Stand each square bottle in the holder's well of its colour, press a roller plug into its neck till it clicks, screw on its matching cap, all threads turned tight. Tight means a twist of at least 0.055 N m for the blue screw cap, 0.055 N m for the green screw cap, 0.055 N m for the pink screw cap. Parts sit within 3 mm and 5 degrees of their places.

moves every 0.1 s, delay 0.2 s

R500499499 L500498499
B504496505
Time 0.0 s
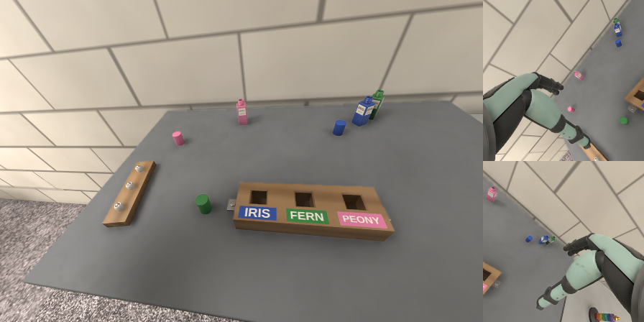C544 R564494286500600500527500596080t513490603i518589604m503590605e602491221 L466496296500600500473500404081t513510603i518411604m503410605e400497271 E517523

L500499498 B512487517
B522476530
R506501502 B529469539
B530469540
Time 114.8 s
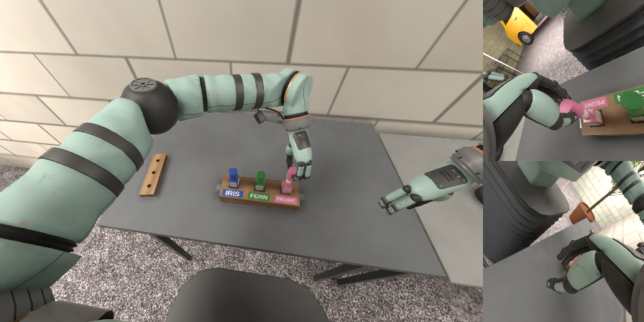C552 R582589288499600500401499489034t512516605i520562605m505563605e632529228 L534598317500600500465500593018t513475604i520445605m505445605e460549314 E508545

Le505529495
L499500499e505523495
L499501499
L499504499
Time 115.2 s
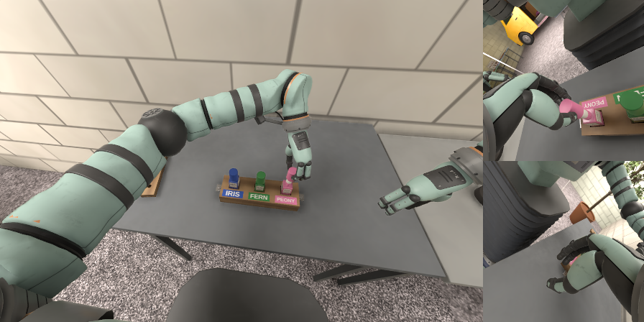C552 R582589288499600500401499489034t512516605i520562605m505563605e632529228 L534598317500600500464500593018t513475604i520445605m504445604e461562313 E508545

L498508499
L498512499
L498512499
L499510499
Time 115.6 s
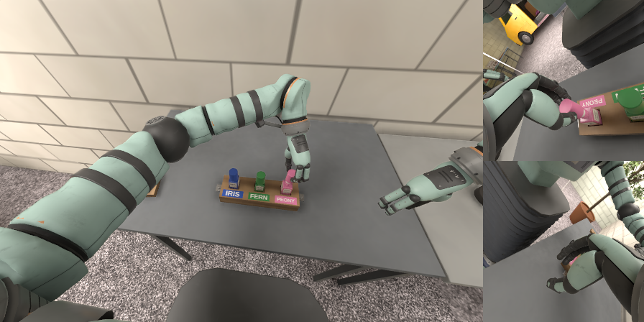C552 R582589288499600500401499489034t512516605i520562605m505563605e632529228 L533602317500600500464500593018t513475604i520445605m504445604e461564312 E508545

L499506499
L499503498500503500500
L498502498500510500500
L499502499500521500500
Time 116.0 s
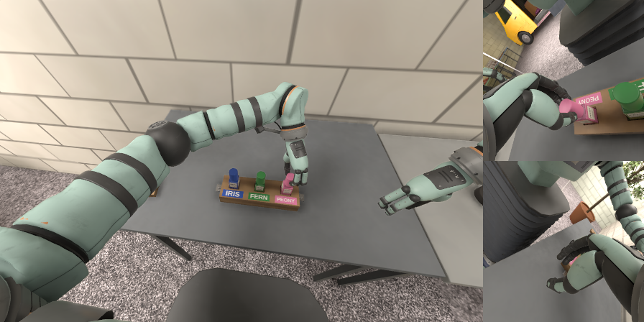C552 R582589288499600500401499489034t512516605i520562605m505563605e632529228 L534605317500600500465500594018t513475604i520445605m504445604e462565312 E508545

L499502499501537500500
L499502499501548500500
L499502499500551501500
L499501499500551501500
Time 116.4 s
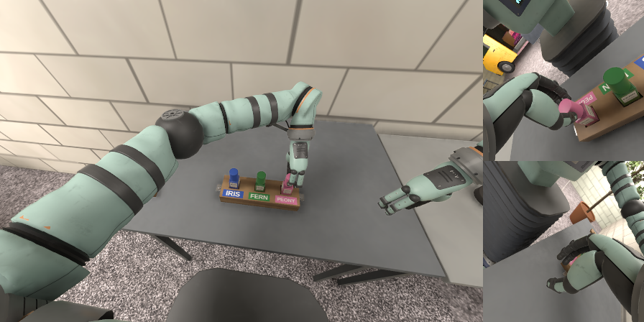C552 R582589288499600500401499489034t512516605i520562605m505563605e632529228 L533606317500600500506500600018t513476604i519445604m504445604e470558311 E508545

L499501499501552500500
L498501499501552500500e524490484
L498501499500552500500e512493491
L499501499500552500500
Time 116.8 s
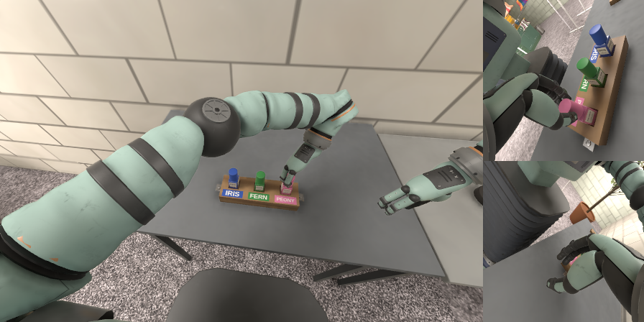C552 R581589288499600500401499489034t512516605i520562605m505563605e632529229 L533606317500600500580500560018t513475604i520445604m504445604e489545301 E508545

L498501499501552501500e499486500
L498501499501552501500
L499501499500552500500t500482494m501508498
L499501499499552500500
